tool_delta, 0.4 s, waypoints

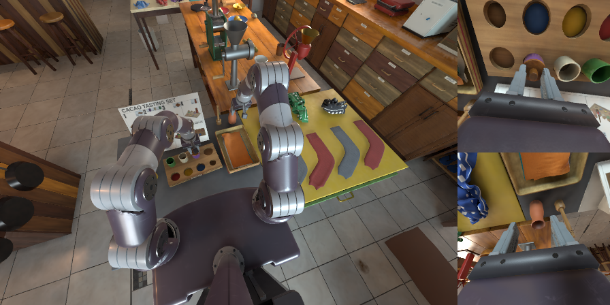R 56 654 641, -10 94 33, -96 0 -29, 66. L -199 764 441, -1 100 0, -96 -1 -28, 32. Base. Camera 844, 0 87 49, 100 0 0

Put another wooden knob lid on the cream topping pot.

R500500500 L499500466501500500500 B500500500
